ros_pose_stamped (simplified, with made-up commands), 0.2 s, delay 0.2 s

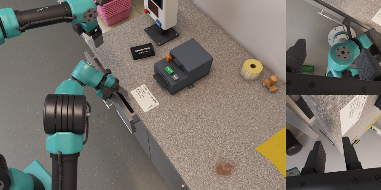R 578 106 35, 28 -73 -63, 77 -22 60, 34. L 622 286 251, 0 0 -100, 0 -100 0, 94. Camera 254 -388 1001, 35 38 -86, 67 -74 -6
right_pose: {position: {x: 0.5783, y: 0.1058, z: 0.0350}, orientation: {x: 0.778, y: 0.457, z: -0.071, w: 0.426}}
right_gripper: {position: 0.0342}
left_pose: {position: {x: 0.6222, y: 0.2858, z: 0.2515}, orientation: {x: 1.000, y: -0.001, z: 0.001, w: 0.001}}
left_gripper: {position: 0.0940}

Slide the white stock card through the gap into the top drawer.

right_pose: {position: {x: 0.6412, y: 0.0469, z: 0.0509}, orientation: {x: 0.782, y: 0.519, z: 0.032, w: 0.344}}
right_gripper: {position: 0.0348}
left_pose: {position: {x: 0.6222, y: 0.2860, z: 0.2514}, orientation: {x: 1.000, y: 0.000, z: 0.000, w: 0.001}}
